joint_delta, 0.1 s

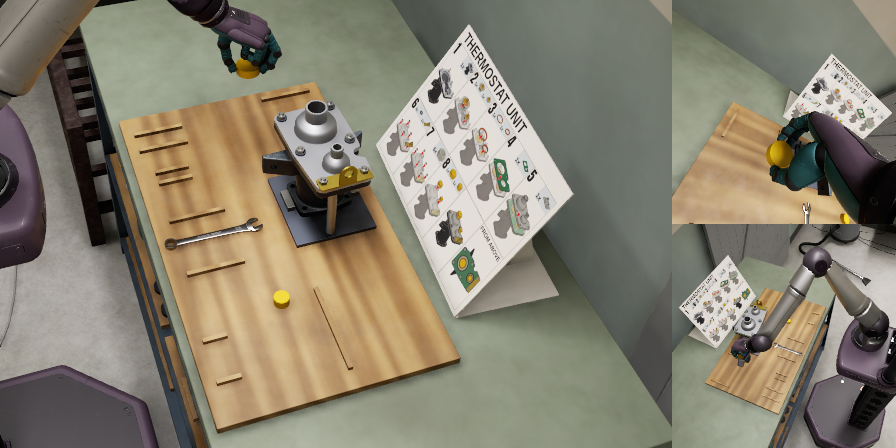R joints -6 46 39 101 90 -47 -71, 545 252 993, 0 1 -100, 99 -17 0, 37, tips 15 21 124, 24 73 125, 6 73 125, -10 43 56, -22 42 51. Torso joints 782. Base. Camera 175 -1045 2104, 26 61 -75, 94 -35 5

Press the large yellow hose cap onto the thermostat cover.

R618416551509597526346485t500507499i499496499m500497499r500500500l500500500 B500500500
